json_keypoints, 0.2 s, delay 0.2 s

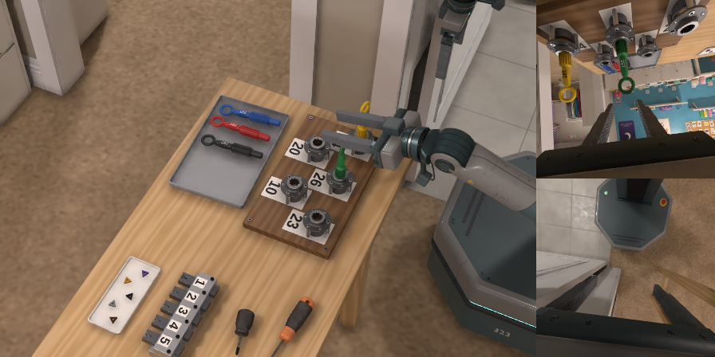R 362 1 782, 0 0 -100, 0 100 0, 128. L 475 509 978, 96 -9 -28, 9 100 -1, 52. Camera 78 1678 2353, 26 -56 -78, -90 -43 0
{"right": {"points": [362.0, 1.2, 901.6, 361.7, -73.1, 781.8, 361.8, 74.9, 781.5]}, "left": {"points": [359.9, 520.6, 1012.1, 477.9, 545.3, 977.9, 471.1, 473.2, 979.0]}}

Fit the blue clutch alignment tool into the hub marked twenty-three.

{"right": {"points": [361.8, 1.1, 901.4, 361.7, -73.0, 781.4, 361.8, 75.0, 781.3]}, "left": {"points": [457.5, 497.6, 1046.4, 557.0, 506.6, 975.2, 549.3, 456.8, 975.9]}}
